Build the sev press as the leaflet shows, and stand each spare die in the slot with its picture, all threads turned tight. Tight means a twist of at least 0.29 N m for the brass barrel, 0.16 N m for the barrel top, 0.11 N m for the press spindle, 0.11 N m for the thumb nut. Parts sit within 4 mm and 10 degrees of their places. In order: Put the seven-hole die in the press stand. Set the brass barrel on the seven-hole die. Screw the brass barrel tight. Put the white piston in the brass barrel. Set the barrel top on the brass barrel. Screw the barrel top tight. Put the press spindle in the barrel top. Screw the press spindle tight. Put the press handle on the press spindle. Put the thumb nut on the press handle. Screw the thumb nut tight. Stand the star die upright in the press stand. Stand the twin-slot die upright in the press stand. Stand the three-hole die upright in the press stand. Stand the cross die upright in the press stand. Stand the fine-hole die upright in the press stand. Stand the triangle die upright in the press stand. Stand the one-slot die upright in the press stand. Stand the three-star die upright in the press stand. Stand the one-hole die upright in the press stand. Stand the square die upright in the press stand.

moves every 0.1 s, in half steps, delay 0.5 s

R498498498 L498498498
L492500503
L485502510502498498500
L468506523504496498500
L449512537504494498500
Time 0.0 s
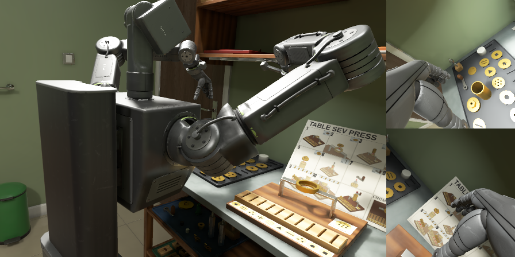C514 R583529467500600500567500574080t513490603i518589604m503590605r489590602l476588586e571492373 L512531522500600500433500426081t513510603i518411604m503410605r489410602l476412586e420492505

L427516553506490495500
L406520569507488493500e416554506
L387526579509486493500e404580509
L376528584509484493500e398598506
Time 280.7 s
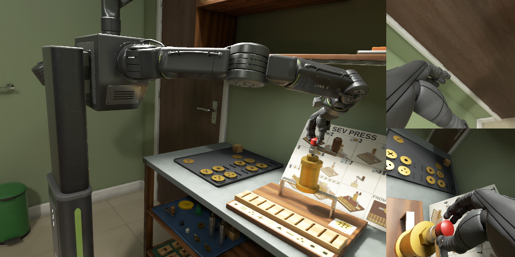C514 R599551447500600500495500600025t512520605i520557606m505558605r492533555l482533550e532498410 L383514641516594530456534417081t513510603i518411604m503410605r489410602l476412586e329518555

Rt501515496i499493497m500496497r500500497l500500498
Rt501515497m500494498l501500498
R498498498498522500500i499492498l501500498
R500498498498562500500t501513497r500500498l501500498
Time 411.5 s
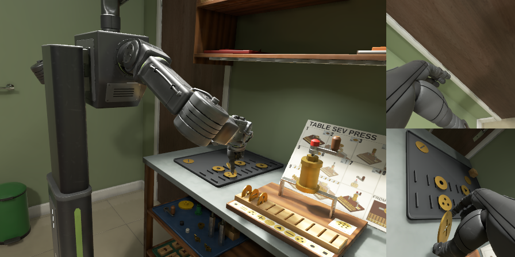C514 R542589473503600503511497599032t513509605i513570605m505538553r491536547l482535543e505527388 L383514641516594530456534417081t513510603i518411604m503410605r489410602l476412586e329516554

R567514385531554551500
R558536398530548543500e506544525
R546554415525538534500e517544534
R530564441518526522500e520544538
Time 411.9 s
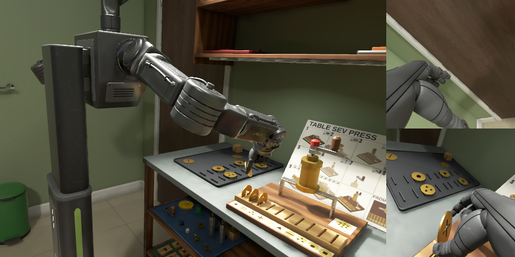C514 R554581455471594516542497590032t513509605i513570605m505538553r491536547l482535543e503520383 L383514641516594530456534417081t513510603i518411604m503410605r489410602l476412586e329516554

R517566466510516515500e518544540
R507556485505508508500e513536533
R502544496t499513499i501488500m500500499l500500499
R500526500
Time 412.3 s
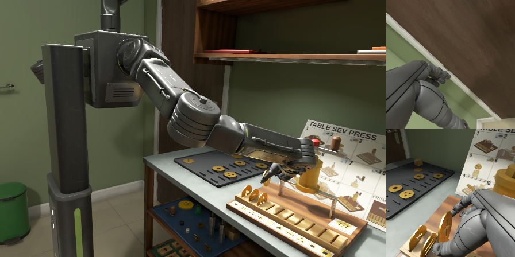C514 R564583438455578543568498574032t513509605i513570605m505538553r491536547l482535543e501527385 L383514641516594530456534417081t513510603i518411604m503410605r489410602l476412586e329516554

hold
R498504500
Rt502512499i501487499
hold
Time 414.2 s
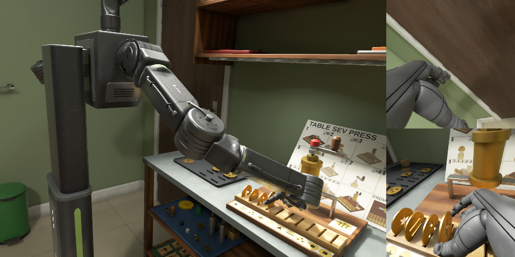C514 R567597432453570553575500567032t511509605i513570606m505537553r491536547l481535542e505537394 L383514641516594530456534417081t513510603i518411604m503410605r489410602l476412586e329516554

hold
Rt500513499
hold
hold
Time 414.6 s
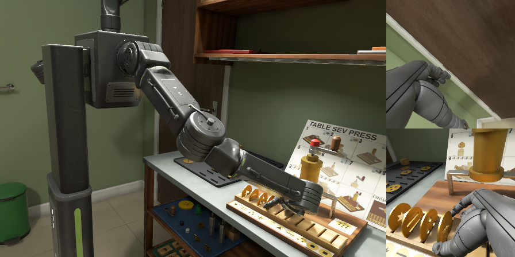C514 R567601433452570554575500567032t513509605i513570606m505537553r491536547l481535542e506540397 L383514641516594530456534417081t513510603i518411604m503410605r489410602l476412586e329516554

Rt500506500i500494500
Rt501500500i500499500
Rt501499500i500501500
R500498500t500499500i500502500
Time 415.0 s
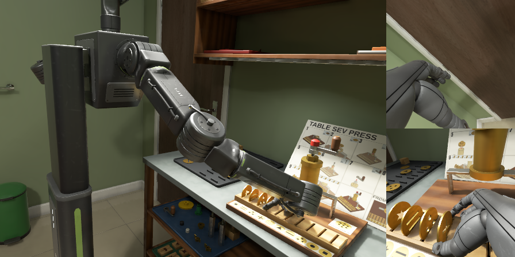C514 R567601433452570553575500567032t513509605i513570606m505537553r491536547l481535542e506540397 L383514641516594530456534417081t513510603i518411604m503410605r489410602l476412586e329516554

R500488498t500498500i500502500
R500476500t500497500i500503500
R500456500t500496500i500504500m500499504r500498502l501499502
R498442500m500499506r500498503l501499504
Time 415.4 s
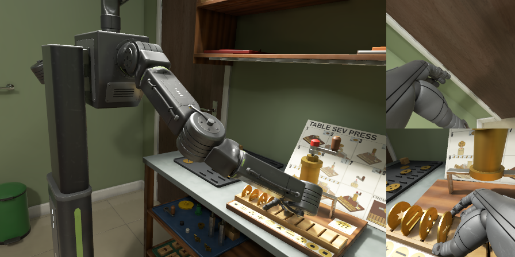C514 R567601433452570553575500567034t513507605i512571606m505537553r491536547l481535542e506540397 L383514641516594530456534417081t513510603i518411604m503410605r489410602l476412586e329516554

R498442498m500499507r500499506l500499503
R498452500t500499500m500500505r500499505l500499505
R498470500m500500504
Rr500500502
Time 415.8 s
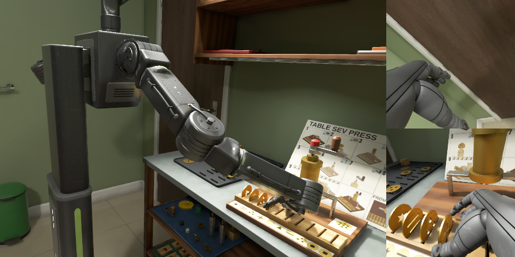C514 R567599432452570553575500567038t513505605i512574606m505537553r491536547l481535542e506539396 L383514641516594530456534417081t513510603i518411604m503410605r489410602l476412586e329516554

R500494500r500500502
Rl500500501
hold
hold
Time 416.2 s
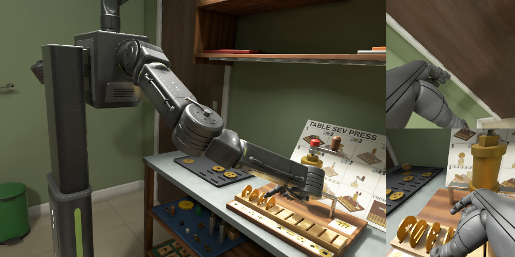C514 R567590432453570553575500567041t513502605i512576606m505536560r492534553l482533548e504534391 L383514641516594530456534417081t513510603i518411604m503410605r489410602l476412586e329516554

Rt500499500i501501500
Rt499497500i500504500
Rt500493500i500508499
Rt500490499i500510498
Rt500491498i500508498
hold
Rt500497499
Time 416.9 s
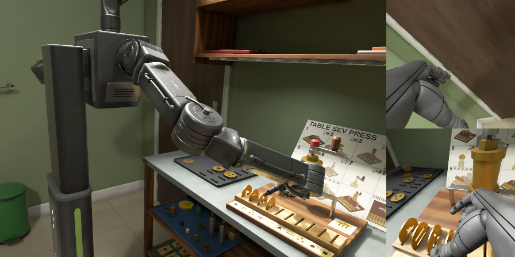C514 R567589432452570553575500567042t513502605i513577606m505536562r492534556l482533550e503533390 L383514641516594530456534417081t513510603i518411604m503410605r489410602l476412586e329516554

hold
hold
hold
R500492500
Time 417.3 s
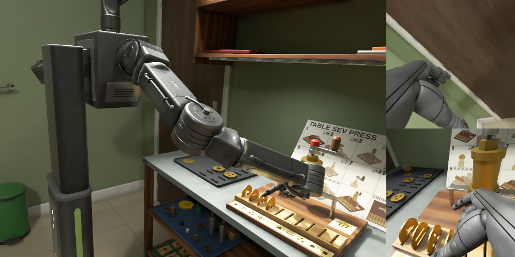C514 R567589432452570553575500567058t513491604i513588604m505536562r492534556l482533550e503533390 L383514641516594530456534417081t513510603i518411604m503410605r489410602l476412586e329516554

R500484500
R498468500e498474482
R498454500
R498436500
R500422500
R498418500
R498424500
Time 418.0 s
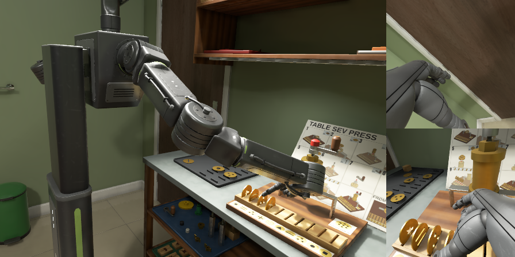C514 R567588432452570553575500567060t513489603i513588604m505536562r492534556l482533550e503533389 L383514641516594530456534417081t513510603i518411604m503410605r489410602l476412586e329516554

R498440500
R498456500
R500474500
R500488500e502488498
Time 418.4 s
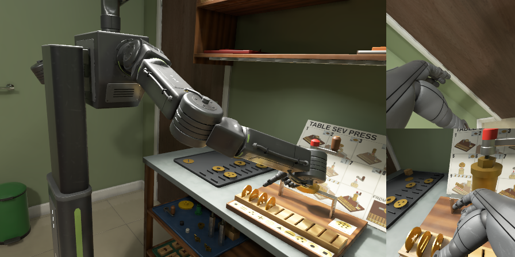C514 R567579432453570553575500567060t513489603i513588604m505536562r492534556l482533550e502526385 L383514641516594530456534417081t513510603i518411604m503410605r489410602l476412586e329516554

Re500490498
hold
hold
hold
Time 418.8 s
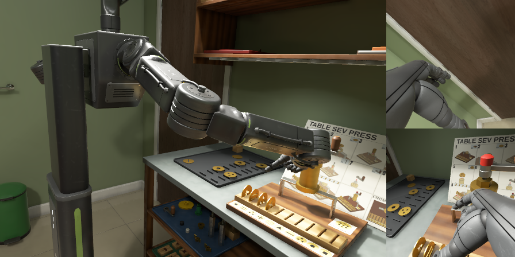C514 R567568432453570553575500567060t513489603i513588604m505536562r492534556l482533550e501522382 L383514641516594530456534417081t513510603i518411604m503410605r489410602l476412586e329516554

hold
R498508500e500508500 L500508500e500508500
R500522500e500524500 L500522500e500524500
R500540500e500542500 L500542500e500542500
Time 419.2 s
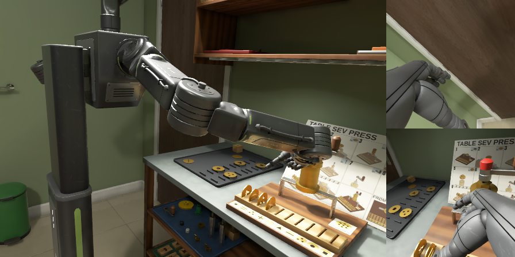C514 R567567432452570553575500567060t513489603i513588604m505536562r492534556l482533550e501520382 L383514641516594530456534417081t513510603i518411604m503410605r489410602l476412586e329516554

R500556500e500556502 L498558500e500554498
R500566500e500560502 L498566500e499558494
R500564500e500558502 L498564500e500558496
R498560500e500556500 L500560498e500556498
R498556500e500556500 L500556498e500556500
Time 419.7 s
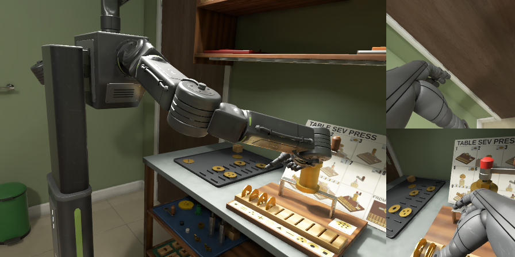C514 R567568433452570553575500567060t513489603i513588604m505536562r492534556l482533550e501521382 L383516641516594530456534417081t513510603i518411604m503410605r489410602l476412586e329517554

R498550500e498554498 L500550500e500554502
R500536500e498546496 L498538500e501548506
hold
R500506500
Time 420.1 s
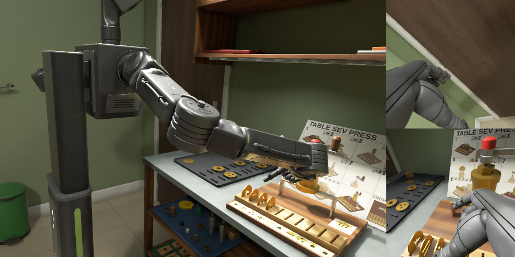C514 R567578433452570553575500567060t513489603i513588604m505536562r492534556l482533550e501531382 L383526641516594530456534417081t513510603i518411604m503410605r489410602l476412586e329527553

hold
hold
hold
hold
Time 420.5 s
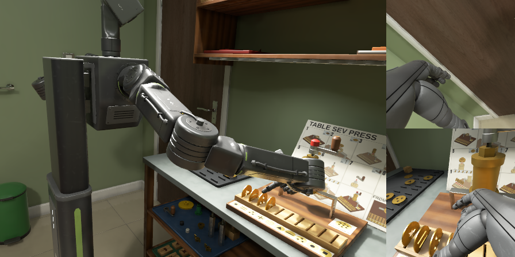C514 R567587433452570553575500567060t513489603i513588604m505536562r492534556l482533550e501540382 L383534641516594530456534417081t513510603i518411604m503410605r489410602l476412586e329536554

Re494510503
Re493526507
R498500502t500508501i500493501e491532509
R499498514498500498500t500512498i500489497e495524507
R499498530496500496500t500514492
R498496559491500493500t500506494i500494494
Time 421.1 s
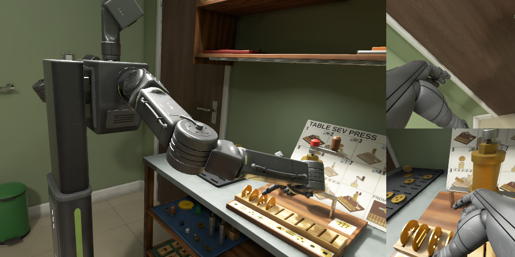C514 R567588433452570553575500567060t513489603i513588604m505536562r492534556l482533550e501541382 L383535641516594530456534417081t513510603i518411604m503410605r489410602l476412586e329537554

R496494587489500491500t500504494i500496494
R495490617485500487500t500503499i500497499
R495488639483500486500t500507498i500494500m500500498r500500498l501500499
R495490653482500484500t500502499i500499500m500501500r500501500l501500500
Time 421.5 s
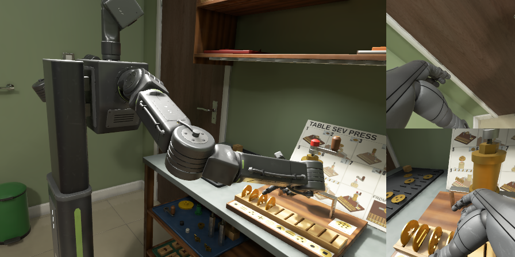C514 R567588433452570553575500567050t513496604i513581604m505536562r492534556l482533550e500545383 L383535641516594530456534417081t513510603i518411604m503410605r489410602l476412586e329537554

R493492657482500484500t500503499i500496498m500500499r500500499l500500499e570452535
R494496647484500483500t500505500i501495499m500500498r500500498l500500498e567482548
R495498637485500485500i501494499l501500498
R497500637485500485500t500495500i500505499m500500502r500500501l500500501
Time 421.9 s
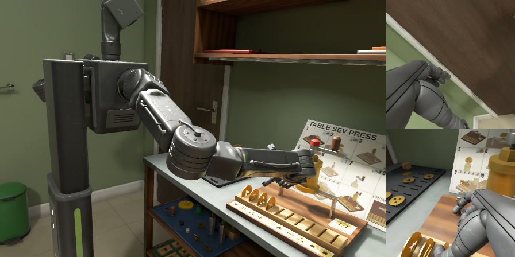C514 R567587445455575549574501567037t513505596i513574597m505536562r492534556l482533550e501544383 L383535641516594530457534417081t513510603i518411604m503410605r489410602l476412586e329537554

R496500647482500484500t500494499i499506498
R497498657482500482500t500494499i499506499
R496498661480500482500r500500501
R496498661480500482500
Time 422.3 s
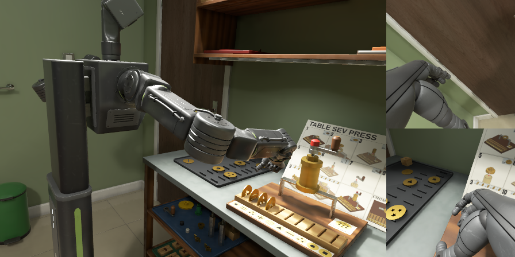C514 R566587471462584540574502567030t513510595i513569597m505536561r492534554l482533549e512537388 L383535641516594530456534417081t513510603i518411604m503410605r489410602l476412586e329537554

R494500661480500482500
R493502659482500482500
R493506657482500482500
R493516655480500482500
